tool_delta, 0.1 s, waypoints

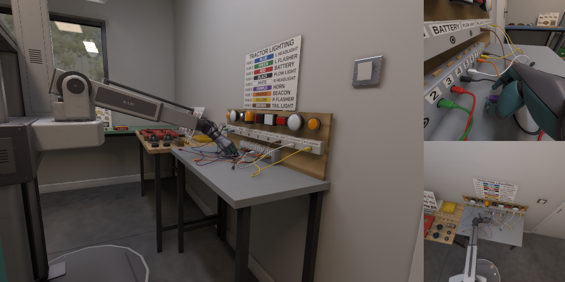R 143 271 1178, 60 78 16, 32 -6 -94, 16, tips 14 21 121, 15 70 123, 7 36 85, -8 31 74, -18 31 67. Base. Camera 1074, 0 17 99, 100 -2 0

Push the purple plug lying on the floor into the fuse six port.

R489493477502500500495t501504501i500498500m500501502r500500503l500502503 B500500500
